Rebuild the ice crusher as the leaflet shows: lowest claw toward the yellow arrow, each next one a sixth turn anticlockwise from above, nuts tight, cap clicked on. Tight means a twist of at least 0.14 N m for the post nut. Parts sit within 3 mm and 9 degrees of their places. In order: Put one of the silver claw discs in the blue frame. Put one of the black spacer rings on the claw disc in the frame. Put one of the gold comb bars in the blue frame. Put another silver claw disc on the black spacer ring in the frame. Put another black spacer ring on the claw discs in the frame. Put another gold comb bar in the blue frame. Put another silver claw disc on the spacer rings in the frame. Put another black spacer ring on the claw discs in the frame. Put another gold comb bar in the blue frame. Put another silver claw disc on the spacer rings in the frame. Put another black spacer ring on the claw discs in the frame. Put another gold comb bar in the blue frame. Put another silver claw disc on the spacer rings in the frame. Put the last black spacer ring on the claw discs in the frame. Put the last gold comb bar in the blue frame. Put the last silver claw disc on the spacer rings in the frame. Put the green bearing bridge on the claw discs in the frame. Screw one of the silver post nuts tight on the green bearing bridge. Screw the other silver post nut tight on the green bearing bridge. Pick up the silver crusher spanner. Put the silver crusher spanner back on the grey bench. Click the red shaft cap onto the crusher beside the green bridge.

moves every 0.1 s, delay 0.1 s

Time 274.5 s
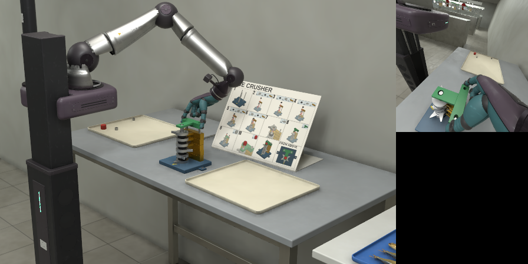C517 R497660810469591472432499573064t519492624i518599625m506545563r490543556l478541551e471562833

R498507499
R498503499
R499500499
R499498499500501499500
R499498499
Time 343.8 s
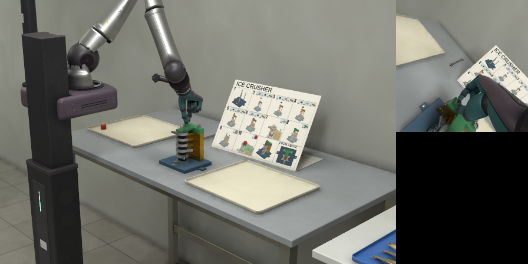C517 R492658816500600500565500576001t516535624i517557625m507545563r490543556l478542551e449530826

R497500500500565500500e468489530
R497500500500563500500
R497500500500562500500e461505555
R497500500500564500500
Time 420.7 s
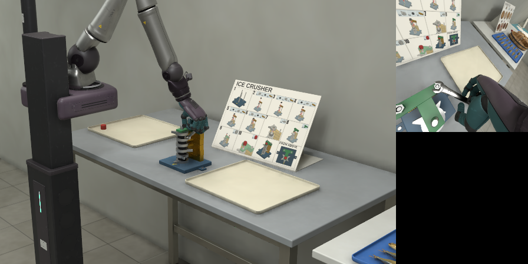C517 R496662787482597517590523464008t517532606i517566608m506545571r490540565l479538558e446524788

R495501501497501493500i500496498m500499503l500501501
R495501501496501490500i500494498
R495502501494501487500i501494498e501505480
R495502501494501485500i501493498e504508480
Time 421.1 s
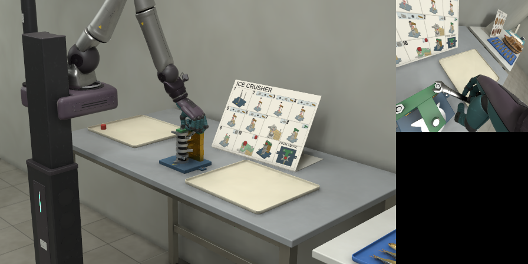C517 R497663787493599512592512462008t517532606i517566608m506543574r490540566l478539559e446525785

R495501501494501486500i501492498e507509484
R495501501495501488500i501492498
R496500501497501492500i501491497
hold
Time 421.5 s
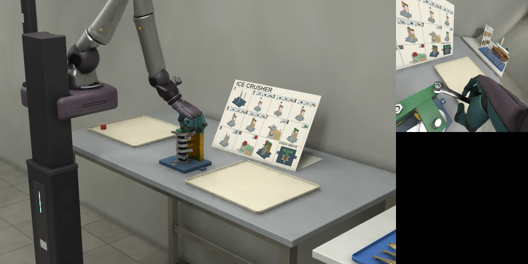C517 R497663786508600506592495461007t517532606i517565609m506543574r490540566l478539559e449528780

Ri502490496
hold
Ri502490496
R495501501499500499500
R495502501497501495500i501490495
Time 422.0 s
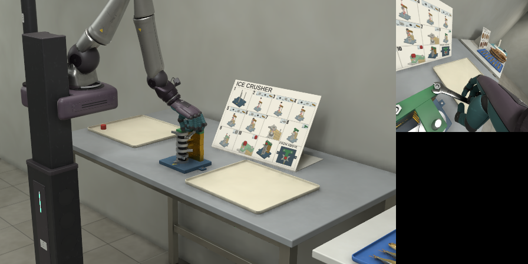C517 R497663786509599506592494460006t517532606i518563609m506543574r490540566l478539559e449528780

R494502502496501490500
R494502502497501491500
Ri502491495
hold
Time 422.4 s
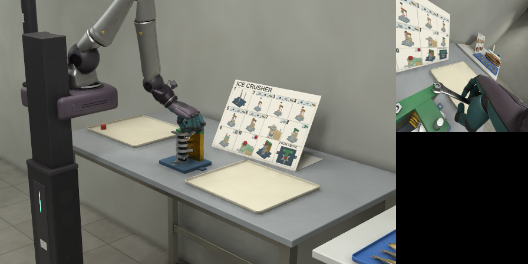C517 R497664786519598502590484460006t517532606i518562608m506543574r490540566l478539559e453532779

Ri502491494
hold
Rt501505500i501494497
Ri500498499
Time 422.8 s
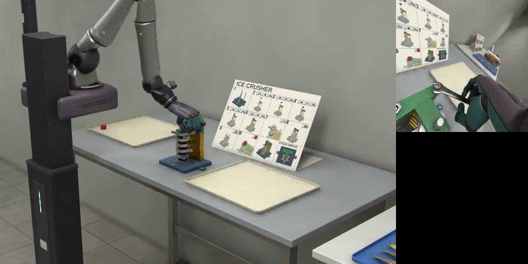C517 R497664786519598502590483460003t517534606i518562608m506543574r490540566l478539559e453532779

Ri500499500
Ri500499499
Ri500498499
hold
Rt500497499i501496498
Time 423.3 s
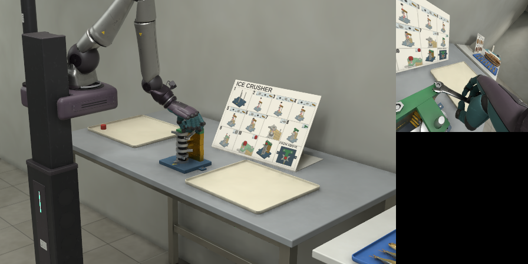C517 R497664786519598502590484460003t518536605i517565609m506544573r490540565l479539559e453532779

Rt500500498i501494497m500500498r500500499l501500499
Rm500500497r500500497l501501498
Ri501494497m500500497l501500498
Rm500500497r500500497l500500498
Rr500501498l500500498
Rm500500498
Rr500501499l500501499
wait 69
R498500500500497500500
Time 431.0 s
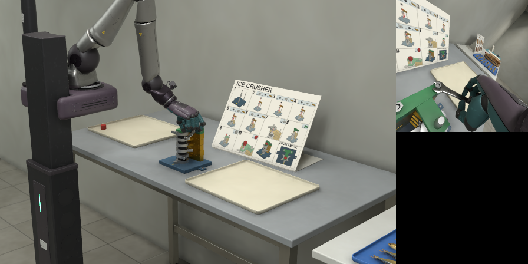C517 R497664786519598502590484460002t518537604i518565609m506544569r490541561l479540555e453532779

R499500499499495500500
R501499499499493500500
R501499498500493500500
R501499497500494500500
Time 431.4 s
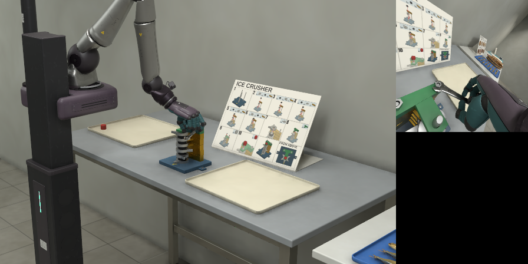C517 R498664786518598503593484466001t518537604i518562608m506544569r490541561l479540555e452532777

R501499496
R500498494
R499498492i500497499
R499498490t500501500
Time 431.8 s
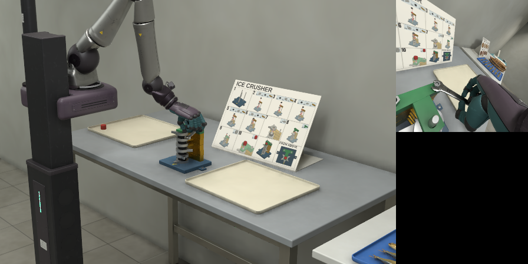C517 R498664784518598503594484469001t518536605i518561607m506544569r490541561l479540555e451532775

R499497490t500503499r500500499
R500496490t500504499i501496499m500500499l500500499
R500495492t500505498m500501498r500501498
R499496495t500506497i501495498l500500498
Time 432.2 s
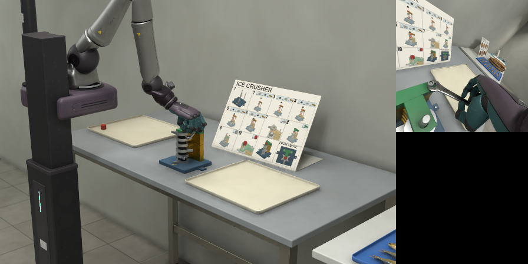C517 R498663781518598503594483469001t518536606i518561608m506544568r490541560l478540554e449531773

Ri501494497m500501498r500501498l500501498
R499499500t501507496i501493496m500500498r499501498
Rt501508496m500500498
Ri501492496m500500498r500500498l500501499
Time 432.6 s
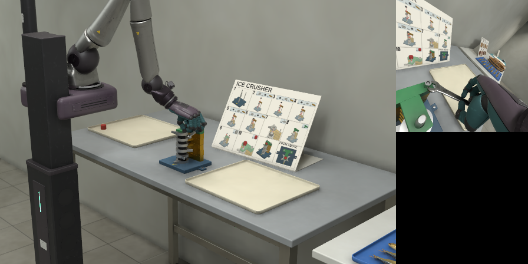C517 R498662780518598503594484469001t518536606i518561608m506544565r490543558l478541552e448530773

Rr500500498
hold
Rt501511494i502490495m500500499l501500499
hold
R499499500i502489494
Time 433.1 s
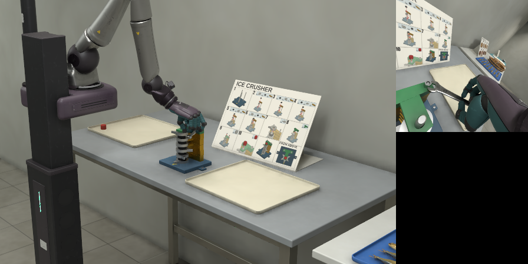C517 R498662780518598503594483469001t518536606i518561608m507545563r490543556l478542551e449530773

R499498500t501512493
R499497499
R499495498
R499493498
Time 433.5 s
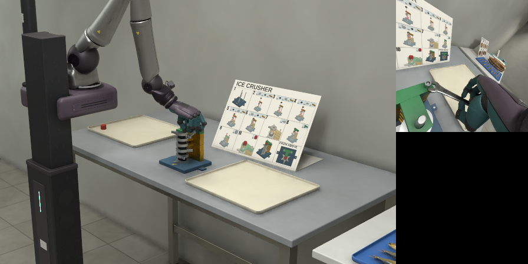C517 R498662780518598503594484469001t518537606i518561608m507545563r490543556l478542551e448530773

R499490498
R499489499
R500488499
R500489500
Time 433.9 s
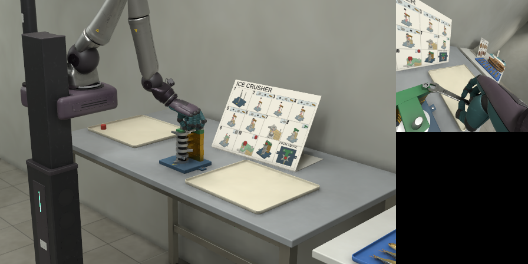C517 R498658779518598503594483469000t518540603i518561609m507545563r490543556l478542551e444527775

R499491500t501507497i503488493
R499494500t501504500
hold
Rt501506498i501490494
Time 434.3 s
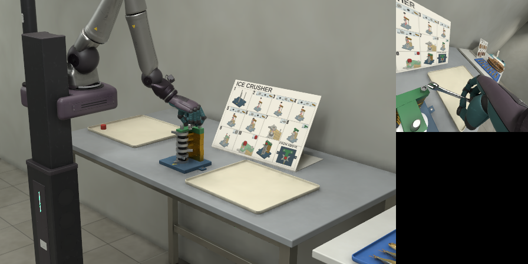C517 R498656779518598503594483469000t518542603i520557607m507545563r490543556l478542551e442525776

hold
hold
R498491504
R496484510
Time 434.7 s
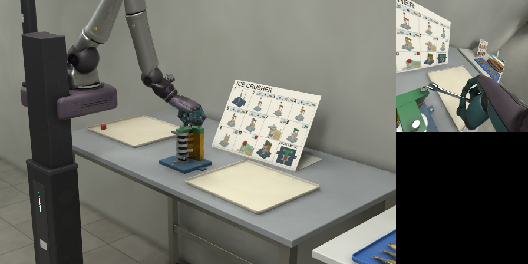C517 R498655780518598503594484469000t518542603i520557607m507545563r490543556l478542551e441524776

R492480524500501500500
R489483538500503499500
R487489549500506499500e497491538
R487495555500509499500e505497540
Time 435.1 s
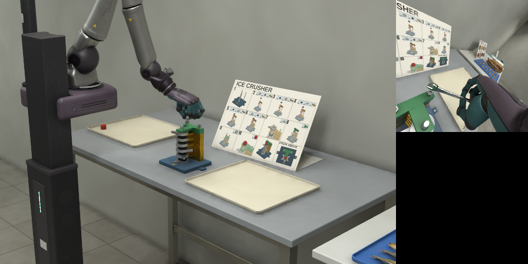C517 R496650789519598503593483467000t518542603i520557607m507545563r490543556l478542551e437519787

R486499556499511499500e509501542
R486500557499512499500e511504543
R485500557499513499500e512507542
R485500557499515498500e513509541
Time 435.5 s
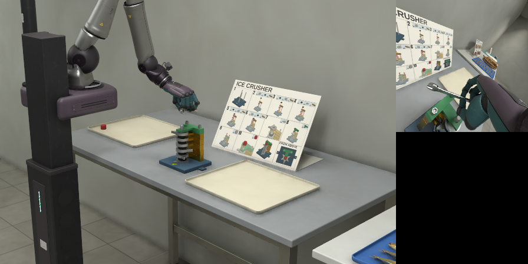C517 R491649811521598499586481454000t518542603i520557607m507545563r490543556l478542551e441520802

R485501556499515498500
R485502556499516498500
R487508554499516499500
R489516552499515499500
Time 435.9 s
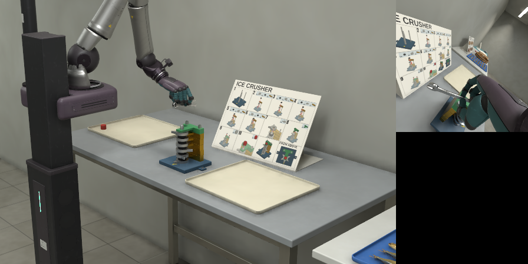C517 R487649829523597494577478440000t518542603i520557607m507545563r490543556l478542551e446525817

R493527548499514499500
R496535544499513499500
R498542537500512499500t502507498i501489494
R498546531500510499500
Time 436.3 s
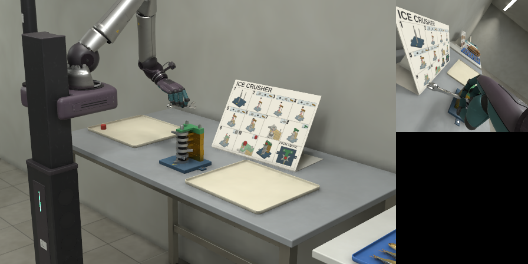C517 R485659846523597488565476428000t518542603i520557607m507545563r490543556l478542551e456540833

R499551520500507499500
R499554510500504499500t501508496i500488492
R500556502
R500555500e514551520
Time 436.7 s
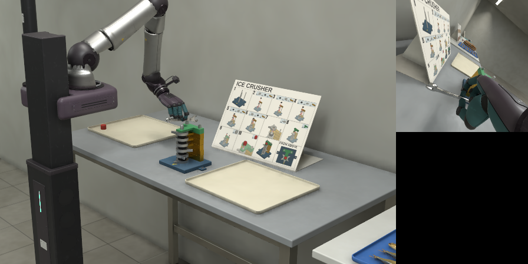C517 R484678853523596486559475423000t519542604i520556608m507545563r490543556l478542551e463558845

R500547499
R499536499
R499524499
R499516499
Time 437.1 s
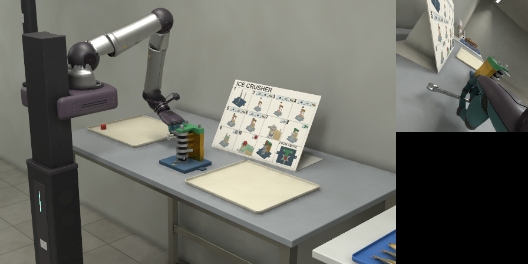C517 R484694854523596486559475423000t518542604i520556608m507545563r490543556l478542551e466571850

R500511499
R500508499
R500506499
R500505499
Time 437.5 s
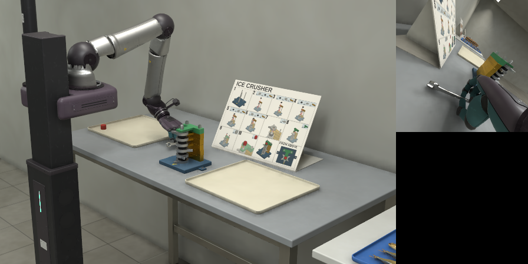C517 R484698854523596486559475423000t518542604i520556608m507545563r490543556l478542551e466575851

R500504499
R499503499
R499502499
hold
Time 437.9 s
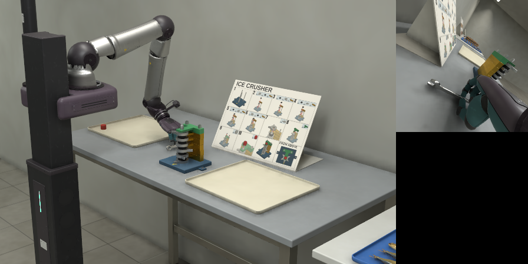C517 R484700854523596486559475423000t518542604i520556608m507545563r490543556l478542551e466576851

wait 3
Rt503509496
R500499498
R501500498
hold
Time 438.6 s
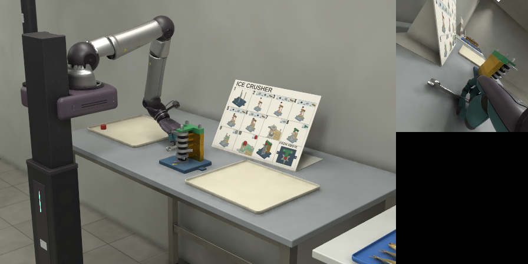C517 R484700853523596486559475423000t519542605i520556608m507545563r490543556l478542551e466576851

hold
hold
R498499500502499503500t501504498i500494496
R496498502503498507500t500500499i500499500
R495497504505497510500t500498500i500502500
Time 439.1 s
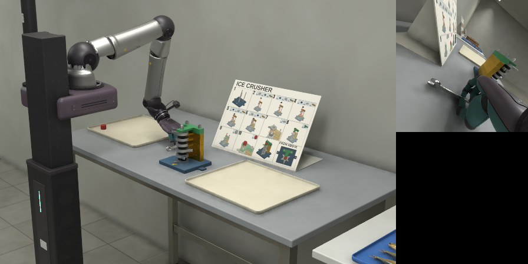C517 R484700854520597488560478423000t519541605i519556608m507545563r490543556l478542551e467575849

R495497504506496512500t500496501i500504500
R496498503507496512500t500489501i500510499m500499503r500499502l500499501
R497499501506496511500t499488501i499510499m500500506r500497503l501497503
R498500501505497509500t499490501i499507500m500498507r500498506l500499504
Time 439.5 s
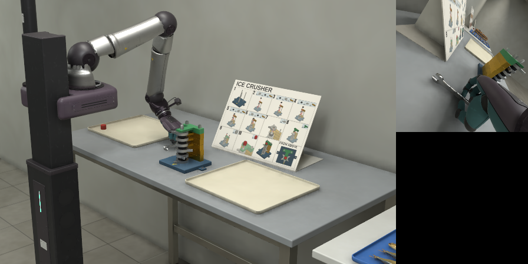C517 R482700855506600496566493425008t518532605i519565607m507544566r490541558l478541552e470570843

R499500500503498506500i499502500m500500506r500499504l500499503
Rm500500505r500500503l500501504
R500499499501500501500r500500502l501499504
Rm500500502r500500502l501499504
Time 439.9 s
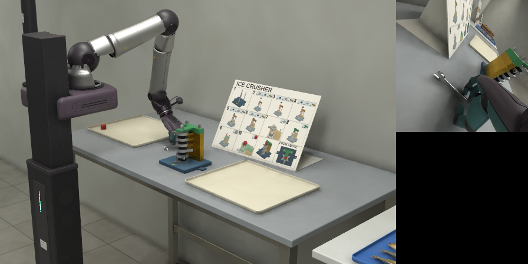C517 R482700856501600499567499426013t518527606i518567608m507544573r490540563l479540558e471569840

Rr500500502
Rr500500502
Rr500500502
R500497498
R500494498
R500492498
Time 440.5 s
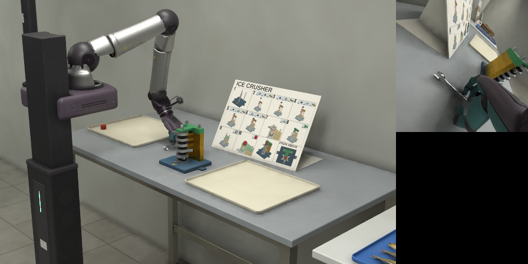C517 R482699856501600499567499426013t518527606i518567608m507543574r490540566l479539559e471568839

R499492500
R497495502
R496497504
R495499505
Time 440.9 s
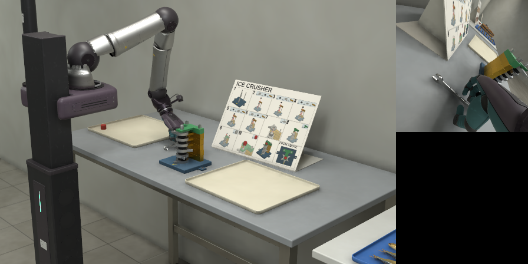C517 R481697856501600499567499426013t518527606i518567608m507543574r490540566l479539559e470566839

R495500505
R495500504
R496500503
R500501501
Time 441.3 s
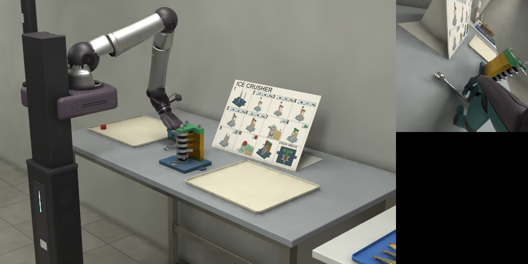C517 R480697858501600499567499426013t518527606i518567608m507543574r490540566l479539559e470567841

R504501499
R508502497
R509502496
R507501497
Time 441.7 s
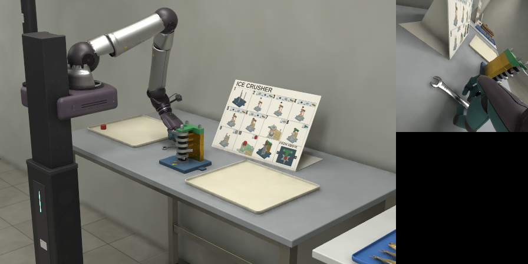C517 R481698858501600499567499426013t518527606i518567608m507543574r490540566l479539559e470567840

hold
hold
hold
R500502500500503500500
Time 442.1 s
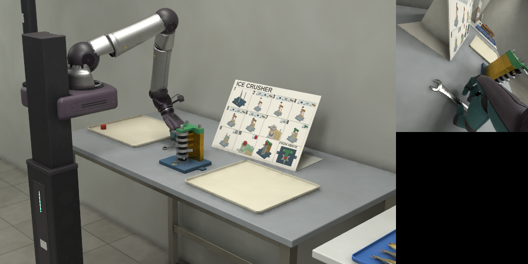C517 R483698858501600499567499426013t518527606i518567608m507543574r490540566l479539559e471568840

R501504500500506500500
R501506501500506500500
R501505500500504500500
R501505500
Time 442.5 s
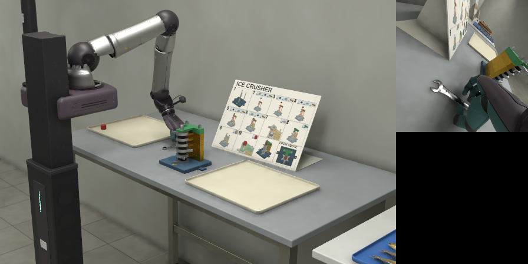C517 R483700858501600499563499422013t518527606i518567608m507543574r490540566l479539559e471570840

R500505499
R500504499
R500503499
hold
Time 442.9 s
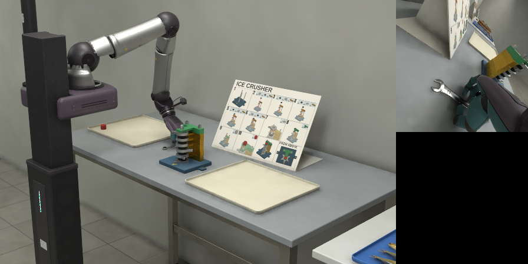C517 R483701858501600499562499422013t517527606i518567607m507543574r490540566l479539559e471571841

Ri499500501
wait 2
Rt500505501i500496501
hold
Ri500495500
Ri500495500
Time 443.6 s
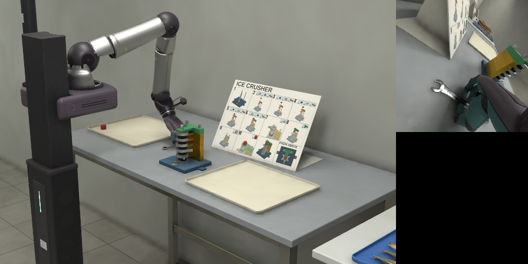C517 R483701858501600499562499422007t517531606i518563607m507543574r490540566l479539559e471571840

hold
Rt500498500i500496500
Rt500496500i500496500
Ri500496501
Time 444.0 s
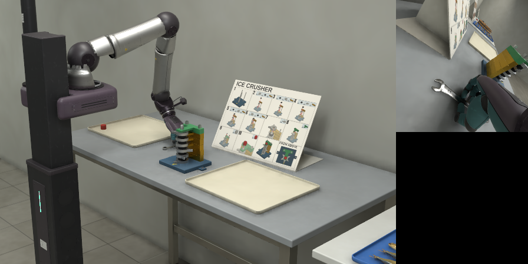C517 R484701858501600499562499422005t517531606i518558607m507543574r490540566l479539559e471571840

Ri500496501
Ri500496501
Ri500496501
Ri500496500
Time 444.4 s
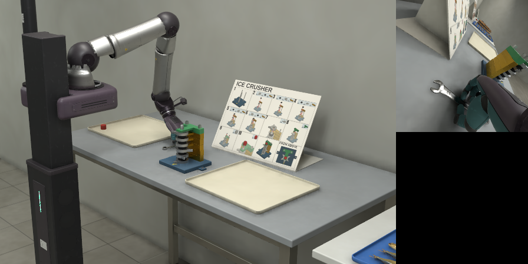C517 R484701858501600499562498422006t517528606i519554607m507543574r490540566l479539559e471571840

Rt500502499i500499499
Rt500505499i500499499m500500497r500500497l500500498
Rl501500497
Ri501497499m500500497r500500497
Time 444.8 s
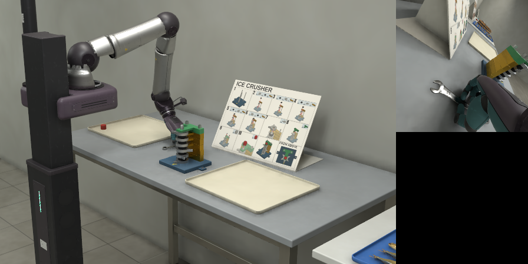C517 R483701858501600499562498422003t517531606i519555607m507543571r490540563l479539557e471571841

Rm500500497r500500497l501501497
Rm500500497r500500497
hold
Rt500501499i500496499m500500497r500501498l500500498
hold
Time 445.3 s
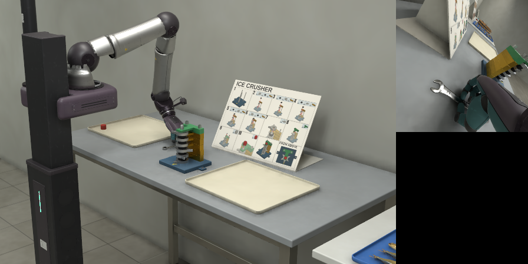C517 R483701858501600499562498422003t517531606i519555607m507544568r490540560l479540554e471571841

hold
R499499499m500501499r500501499l500501499
R499497499
R499494499
R499491499
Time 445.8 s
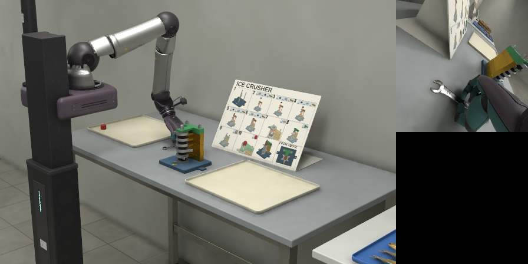C517 R483701858501600499562499422003t517531606i519555608m507544565r490541558l479541553e471571840

R500488499t501502499i501495497r499501500
R500488499
R500487499t500504499i501494497m500500498r500501498l500501499
R500486499t500503499m500500499r500500499
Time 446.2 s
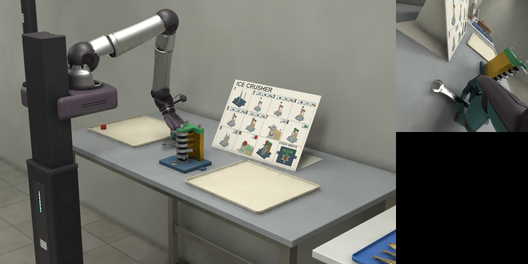C517 R483697858501600499562499422003t518531607i519554608m507544565r490542558l479541553e471567839

R499485499t499503498m500500501l501500500
R499486499
R499491499i501495498r500500501l500499501
R500495499
